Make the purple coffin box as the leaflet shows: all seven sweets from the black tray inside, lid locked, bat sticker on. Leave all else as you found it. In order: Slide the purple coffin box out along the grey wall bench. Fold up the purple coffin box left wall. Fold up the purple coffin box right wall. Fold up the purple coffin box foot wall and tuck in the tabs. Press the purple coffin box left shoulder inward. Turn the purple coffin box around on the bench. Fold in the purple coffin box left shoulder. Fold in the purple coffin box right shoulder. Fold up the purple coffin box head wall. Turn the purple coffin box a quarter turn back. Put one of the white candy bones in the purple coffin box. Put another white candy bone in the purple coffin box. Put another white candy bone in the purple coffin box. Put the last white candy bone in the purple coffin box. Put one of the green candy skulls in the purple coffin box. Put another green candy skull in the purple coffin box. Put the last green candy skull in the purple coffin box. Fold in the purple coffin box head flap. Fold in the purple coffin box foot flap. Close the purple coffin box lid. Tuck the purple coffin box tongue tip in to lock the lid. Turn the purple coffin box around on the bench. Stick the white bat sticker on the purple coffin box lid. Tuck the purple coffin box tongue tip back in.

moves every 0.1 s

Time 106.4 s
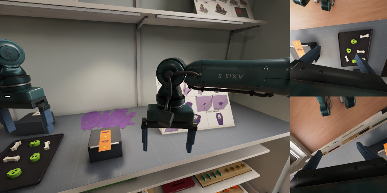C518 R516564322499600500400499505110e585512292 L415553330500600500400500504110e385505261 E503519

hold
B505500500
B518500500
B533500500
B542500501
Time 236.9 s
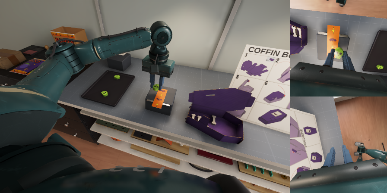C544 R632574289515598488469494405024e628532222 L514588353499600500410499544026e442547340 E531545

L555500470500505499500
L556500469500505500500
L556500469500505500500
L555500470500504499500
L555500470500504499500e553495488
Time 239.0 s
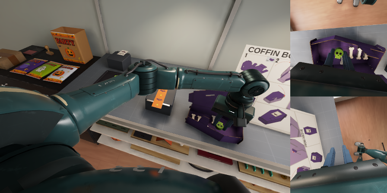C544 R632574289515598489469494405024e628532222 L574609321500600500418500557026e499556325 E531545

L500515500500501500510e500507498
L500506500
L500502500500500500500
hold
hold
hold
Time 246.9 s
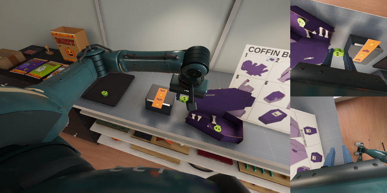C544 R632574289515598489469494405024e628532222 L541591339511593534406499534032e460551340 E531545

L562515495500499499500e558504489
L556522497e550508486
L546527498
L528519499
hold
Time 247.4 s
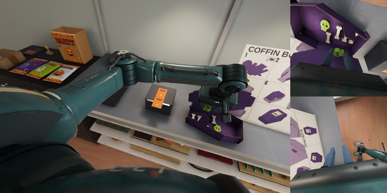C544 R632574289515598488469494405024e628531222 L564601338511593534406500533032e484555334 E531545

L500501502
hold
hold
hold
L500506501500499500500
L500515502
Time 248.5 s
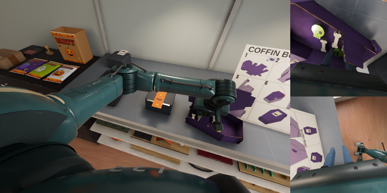C544 R632574289515598489469494405024e628531222 L564614339511593534405500532037e484561332 E531545

L500502500
hold
hold
hold
L495475500500500500505e496486506
L487452500e490475511
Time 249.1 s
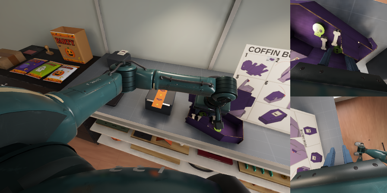C544 R632574289515598488469494405024e628532221 L563608339511593534405500532046e483560333 E531545

L471449501500502500500
L455461501500504500500
L445468502500505500500
L442472501500505501500
L442475502500505501500
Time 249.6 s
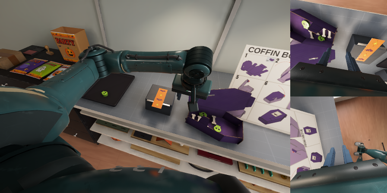C544 R632575289515598489469494405024e628532222 L538589339514593533408500539047e462551340 E531545

L441478504500505501500e440487502
L439484508500505501500e435488496
L438491512500504501500e432492488
L439497514500505500500e428494480
L439500516500505500500e428492471
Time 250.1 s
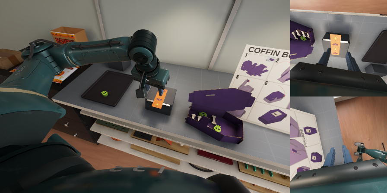C544 R632574289515598489469494405024e628531222 L505582344518593532412501548047e427545336 E531545

L439500518500505501500
L440500519500505501500
L441505519500505501500
L443508521500505501500
L445514524500505500500e464488457
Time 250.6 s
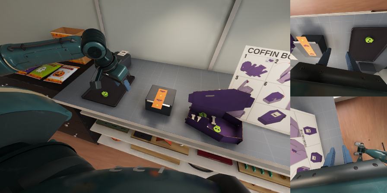C544 R632575289515598489469494405024e628532222 L473586354520593530417500556047e395540314 E531545

L448520527500505500500e472490463
L450523529500504500500e481492471
L452524530500504501500
L457532526
L466536520
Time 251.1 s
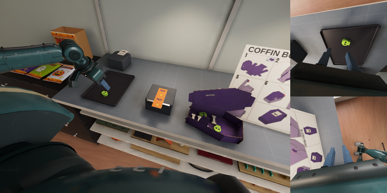C544 R632574289515598489469494405024e628531222 L448600368522594528421500561047e386535300 E531545

L481525510
L494509503501500500500
hold
hold
L500500500
hold
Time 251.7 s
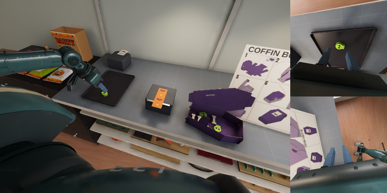C544 R632574289515598488469494405024e628532222 L445604370522593529421500561047e385535299 E531545

L500501500500499500500
L501504501500493500500
L502508502499488500500
L502509503499485500500
L501509504500484500500
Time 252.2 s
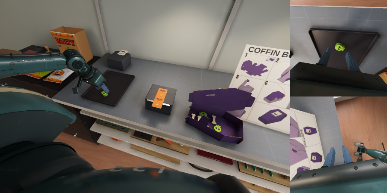C544 R632574289515598488469494405024e628531222 L445607371516594532411500546047e386536301 E531545

L501509503500485500500
L501510503500486500500
L501513502500491500500
L501515500
L500510500
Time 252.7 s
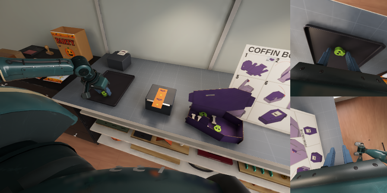C544 R632574289515598489469494405024e628531222 L446613372510593534405500530047e388538305 E531545

L500504500
hold
L500500500500500500493
L500500500
hold
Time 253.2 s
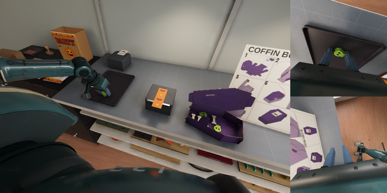C544 R632574289515598489469494405024e628532222 L446614372511593534405500530040e389538305 E531545

L500500500500500500493
hold
L500500500500500500493
hold
L500500500500500500493
L500500500500500500504
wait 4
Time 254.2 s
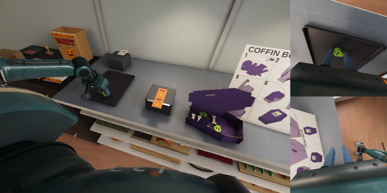C544 R632574289515598489469494405024e628532222 L446614372511593534405500530032e389538305 E531545

L509479494
L521460487
L534460479500501500500
L544471474
L549477471500502500500
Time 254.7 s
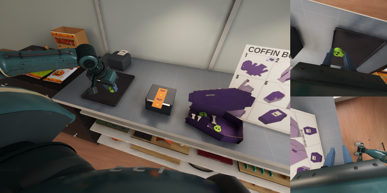C544 R632574289515598488469494405024e628531222 L462598363511593534405500531032e390538307 E531545

L550478471500502500500
L551479472500502500500
L552481473500503500500e536510537
L555487475e545508540
L557492476499502500500
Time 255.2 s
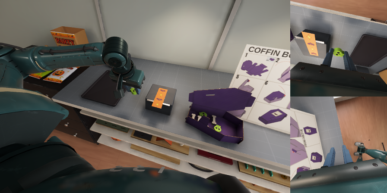C544 R632574289515598488469494405024e628531222 L491588348512593534406499535032e407544325 E531545

L558497478499502499500
L558499480500503499500
L559500481500503499500
L560500481
L560501481500502500500
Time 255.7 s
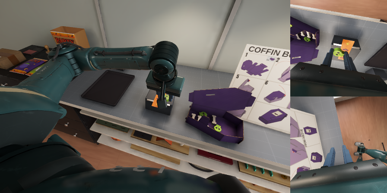C544 R632574289515598489469494405024e628531222 L519587339514593533408500538032e441549340 E531545

L559501482500503500500e565502504
L560503485500503499500e560499499
L561506488500503499500
L561509491
L561510494500502499500
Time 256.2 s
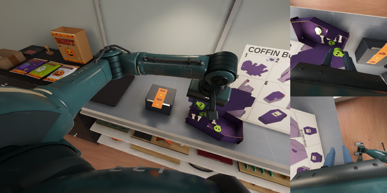C544 R632575289515598488469494405024e628532222 L555591332514594532409499542032e474551338 E531545

L561512495500503499500
L560514496
L555520496e545502475
L546525497
L527518499
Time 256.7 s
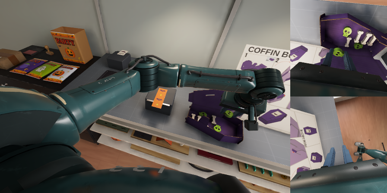C544 R632574289515598489469494405024e628531222 L583601329515594532410499544032e500552326 E531545

L509508500500501499500
hold
hold
hold
hold
L499504499
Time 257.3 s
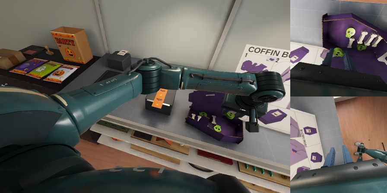C544 R632574289515598489469494405024e628532222 L584602330516593532411500545032e501553324 E531545

L499510498
L500521499500501500500
L501529499
L500526499
L500515499500500500510
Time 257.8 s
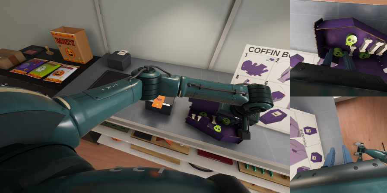C544 R632574289515598488469494405024e628531222 L584611329516593532411500546032e501559323 E531545

L500506500
hold
hold
L500500500
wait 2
R488498521 L500478500
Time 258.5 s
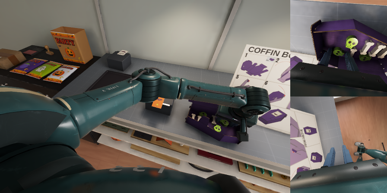C544 R632574290515598488469494405024e628531222 L583613329516594532411500545042e501559323 E531545

R476497541 L499457500500502500493e498477508
R470496551501499499500 L496452499500513500500
R471496550 L492460496500525500500
R471495549501499500500 L486466492499532500495
R471495549501499500500 L479470492499534500500
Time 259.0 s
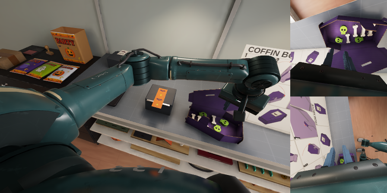C544 R616572316515598489470494405024e617530246 L579591326527594523434501575030e494550330 E531545

R471496549e464494544 L476473498499535500500
R472497549502499499500e458492545 L477474505499535501500
R474501547 L479474513499535501500
R477506541 L482476519499534500500
R486505525 L486478524500534500500
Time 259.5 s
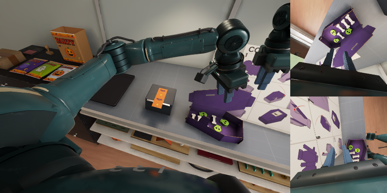C544 R602573340515598490471495405024e594528269 L568577332534594500492503600030e479545338 E531545

L489481528500534501500
R502500501 L492487531500527501500
L494493530500519500500
L496498520500510500500
hold
